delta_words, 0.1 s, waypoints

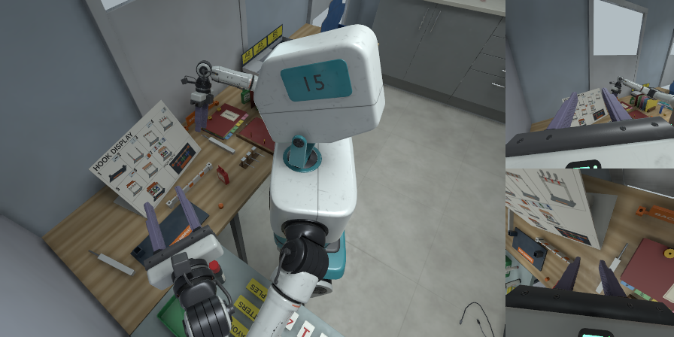R -281 868 910, -19 91 -38, 29 42 86, 46. L -211 494 296, -46 7 89, 88 -14 46, 60. Base. Camera 1012, -4 79 61, 100 5 0

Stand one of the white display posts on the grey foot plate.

R right 6 down 45 away 25 tipaway 7 cw 8 tipright 13 L near 1 tipaway 0 B500500500
